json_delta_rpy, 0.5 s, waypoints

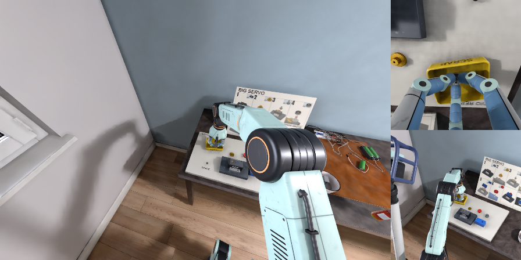R 509 343 48, 0 0 -100, 30 95 0, 8, tips 0 -10 146, 10 6 147, -13 7 148. Base. Camera 51 246 664, 60 30 -74, 45 -89 0

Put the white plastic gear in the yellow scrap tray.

{"arm": {"position": {"x": -0.1, "y": -0.1, "z": -6.5}, "grip": 0.05, "thumb": {"thumb_x": 0.0, "thumb_y": 14.0, "thumb_z": -9.0}, "index": {"index_x": -19.0, "index_y": -11.5, "index_z": -14.5}, "middle": {"middle_x": 21.0, "middle_y": -12.0, "middle_z": -14.5}}, "base": {"forward": 0.0, "left": -0.2, "turn_left": 0.0}}
